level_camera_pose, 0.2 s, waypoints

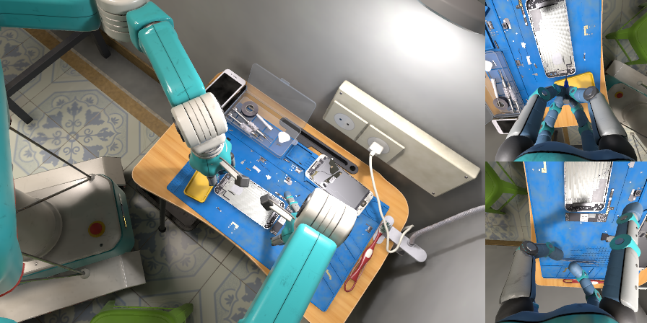R 142 704 105, 0 100 0, 99 0 16, 16, tips 0 -15 111, 93 0 111, 0 14 111, -95 0 110. L -24 686 245, 9 100 -3, -1 -3 -100, 3, tips 0 8 122, 8 0 123, 0 -8 123, -9 0 123. Base. Camera 785, 4 93 36, 100 -5 0
R535676276500600500599500516016t500500500i500500500m500500500r500500500 L494671311509600497499497400003t500500500i500500500m500500500r500500500 B500500500

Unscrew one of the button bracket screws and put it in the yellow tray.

Ri503500496r499500499 L495671312509600497450502413000t500490494i483502489m502516490r518502489
